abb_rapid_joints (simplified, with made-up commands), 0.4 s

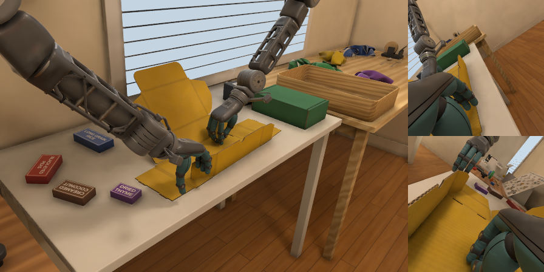R joints 8 50 -91 94 26 3 -16, 116 -114 756, 4 18 -98, 13 97 19, 0, tips 11 42 121, 21 48 124, 3 50 125, -12 51 122. L joints 14 57 -111 103 -107 -10 113, 1 146 792, -2 -19 -98, 0 98 -19, 73, tips 15 -2 124, 21 -90 125, 4 -91 125, -12 -91 122. Torso joints 637. Base. Camera -450 680 1271, 56 -69 -46, -77 -64 4
T_ROB_R: MoveAbsJ [8.4,49.9,-90.8,94.1,26.4,3.2,-15.6], v10, fine, tool0;
T_ROB_R: g_MoveTo 0.0;
T_ROB_R: Set_thumb [10.5,41.7,120.6];
T_ROB_R: Set_index [21.1,48.4,124.5];
T_ROB_R: Set_middle [3.0,50.0,124.6];
T_ROB_R: Set_ring [-12.3,51.1,121.8];
T_ROB_L: MoveAbsJ [14.0,57.0,-110.6,103.1,-106.7,-10.0,112.5], v10, fine, tool0;
T_ROB_L: g_MoveTo 73.2;
T_ROB_L: Set_thumb [15.4,-2.4,124.3];
T_ROB_L: Set_index [20.8,-90.1,125.2];
T_ROB_L: Set_middle [4.2,-91.1,125.3];
T_ROB_L: Set_ring [-12.0,-91.3,121.8];
Set_torso [636.7];
Set_base [0.0,0.0,0.0];

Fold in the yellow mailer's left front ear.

T_ROB_R: MoveAbsJ [8.5,49.6,-91.3,93.0,26.6,3.2,-15.4], v20, fine, tool0;
T_ROB_R: Set_thumb [9.8,41.4,120.7];
T_ROB_R: Set_index [21.0,47.8,124.2];
T_ROB_R: Set_middle [2.9,51.2,126.6];
T_ROB_R: Set_ring [-12.2,51.4,121.8];
T_ROB_L: MoveAbsJ [17.3,55.3,-111.0,105.2,-62.6,-8.4,71.4], v80, fine, tool0;
T_ROB_L: g_MoveTo 73.3;
T_ROB_L: Set_thumb [15.4,-1.9,124.4];
T_ROB_L: Set_index [20.8,-90.4,125.2];
T_ROB_L: Set_middle [4.2,-90.6,125.3];
T_ROB_L: Set_ring [-12.5,-91.5,121.9];
Set_torso [635.7];
Set_base [0.0,-0.2,0.0];
